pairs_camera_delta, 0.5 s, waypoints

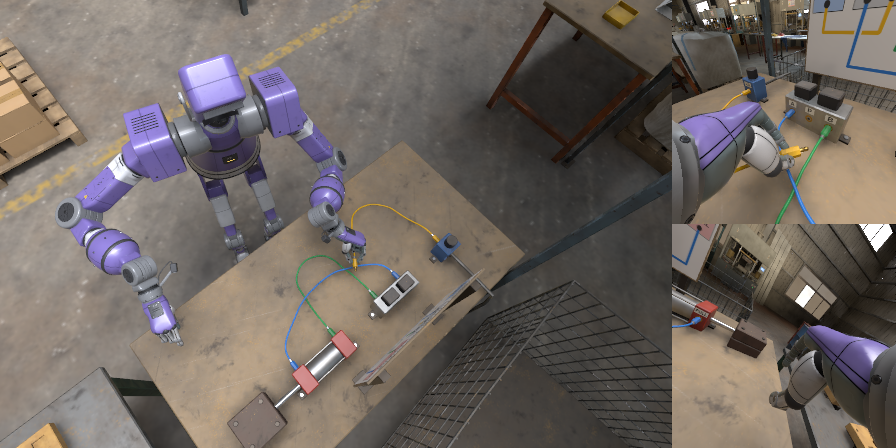R -459 322 1160, 12 71 70, 42 60 -68, 29, tips 15 17 124, 15 77 125, 6 44 74, -10 41 66. L 64 126 1378, 2 81 59, -99 10 -10, 2, tips 16 -35 123, 16 -60 125, 7 -45 62, -10 -43 56. Base. Camera 1404, 6 -40 -92

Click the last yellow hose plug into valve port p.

R: position x=+0 y=+0 z=+1 rotation rx=+0.1 ry=+0.0 rz=+0.0 grip=-1 thumb thumb_x=+0 thumb_y=+0 thumb_z=-1 index index_x=+0 index_y=+0 index_z=+0 middle middle_x=+0 middle_y=+0 middle_z=+0 ring ring_x=+0 ring_y=+0 ring_z=+0 | L: position x=+69 y=+42 z=+23 rotation rx=+4.3 ry=-14.1 rz=-26.9 grip=-2 thumb thumb_x=+4 thumb_y=-30 thumb_z=-14 index index_x=+6 index_y=+30 index_z=-16 middle middle_x=+0 middle_y=+0 middle_z=+0 ring ring_x=+0 ring_y=+0 ring_z=+0 | base forward=+0 left=+0 turn_left=+0.0
